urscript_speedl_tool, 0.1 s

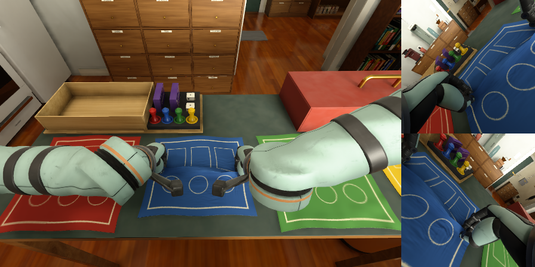R 95 388 218, 0 100 1, 4 -1 100, 0, tips 14 35 103, 19 47 105, 4 49 104. L -96 390 228, 0 100 3, -4 3 -100, 0, tips 14 -42 101, 17 -51 105, 4 -49 104. Base. Head 0 28. Camera 401, 0 75 67, 100 0 0

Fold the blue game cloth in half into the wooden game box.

speedl(in_tool([0.001, 0.011, -0.010, 0.00, 0.00, 0.00]), a=5) # right
rq_move(224) # right
set_thumb([-0.015, -0.030, 0.011]) # right
set_index([0.001, 0.000, 0.011]) # right
set_middle([-0.001, -0.019, 0.001]) # right
speedl(in_tool([0.000, 0.000, 0.000, 0.00, 0.00, 0.00]), a=5) # left
rq_move(255) # left
set_thumb([0.000, 0.000, 0.000]) # left
set_index([0.000, 0.000, 0.000]) # left
set_middle([0.000, 0.000, 0.000]) # left
set_base([0.000, 0.000, 0.00])
set_head([0.00, 0.00])
